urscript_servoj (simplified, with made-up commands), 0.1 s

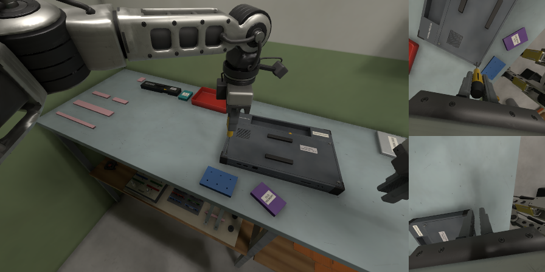R joints 78 102 -83 130 -92 84 -44, 270 -400 962, 0 0 -100, -95 31 0, 13. L joints 99 -2 -95 72 -80 88 -21, 442 -82 1017, 0 0 -100, -100 9 0, 21. Torso joints 434. Base. Camera 120 -2 1307, 69 -2 -72, -3 -100 0
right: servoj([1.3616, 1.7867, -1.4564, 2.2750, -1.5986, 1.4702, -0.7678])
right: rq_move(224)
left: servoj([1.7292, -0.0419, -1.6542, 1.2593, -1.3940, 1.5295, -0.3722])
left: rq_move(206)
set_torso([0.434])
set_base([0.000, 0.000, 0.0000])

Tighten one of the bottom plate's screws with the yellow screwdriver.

right: servoj([1.3614, 1.7858, -1.4565, 2.2732, -1.5982, 1.4703, -0.7686])
left: servoj([1.7065, -0.0353, -1.6298, 1.2657, -1.4169, 1.5383, -0.8577])
left: rq_move(255)
set_base([0.000, 0.000, -0.0003])
